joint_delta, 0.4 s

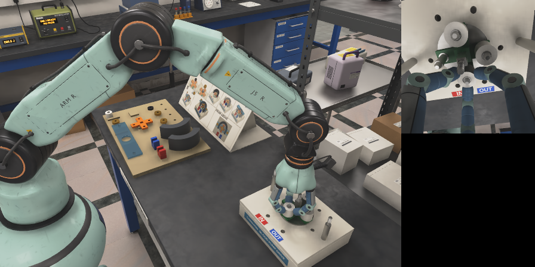R joints 47 43 79 6 53 96, 398 -438 103, 1 0 -100, -84 -54 -1, 22, tips 0 -21 146, 17 8 146, -16 9 146. Torso joints 302. Base. Camera -112 -650 691, 58 58 -58, 70 -72 -3

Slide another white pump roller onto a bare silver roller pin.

R500500500500500500508t500497500i504503500m496503500 B500500500
